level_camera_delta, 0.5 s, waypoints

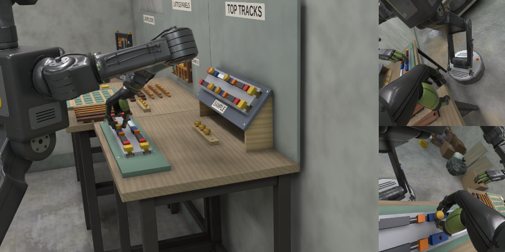R -268 450 1613, 0 100 0, -95 0 30, 18, tips 15 31 124, 24 64 125, 6 62 125, -10 41 56, -21 41 51. L -557 450 1909, 0 100 0, -20 0 98, 30, tips 15 -24 124, 24 -69 125, 6 -70 125, -10 -40 66, -21 -39 60. Base. Camera 516, -2 28 96, 100 6 0

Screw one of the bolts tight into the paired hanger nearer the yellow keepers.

R498500500500465501514t501493500i500506500m500506500r501498505l500500504 L500500501500501500500t500500500i500500500m500500500r500500500l500500500 B500500500
